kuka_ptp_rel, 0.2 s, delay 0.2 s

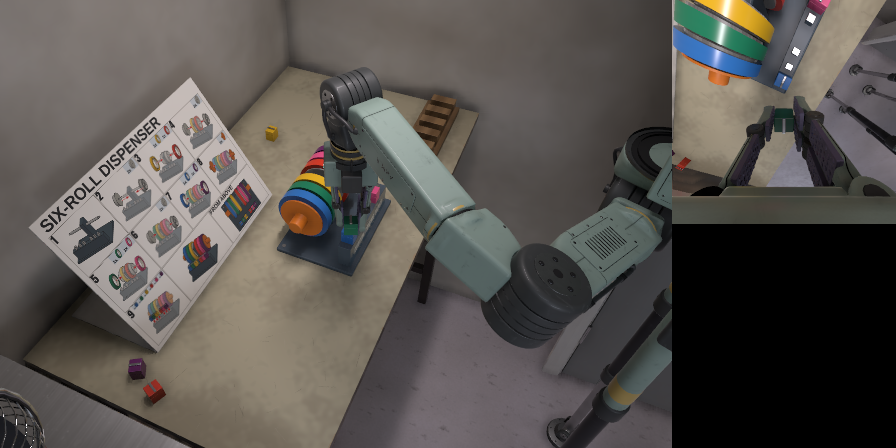R joints -90 105 75 104 71 100 29, 603 270 160, -1 0 -100, -73 -68 1, 23. Torso joints 614. Base. Camera 180 765 864, 45 -49 -74, -74 -67 -1

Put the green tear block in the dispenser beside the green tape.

PTP_REL {A1 2.33, A2 -0.58, A3 0.25, A4 0.67, A5 0.96, A6 -0.13, A7 5.04}
GRIP(0.0)
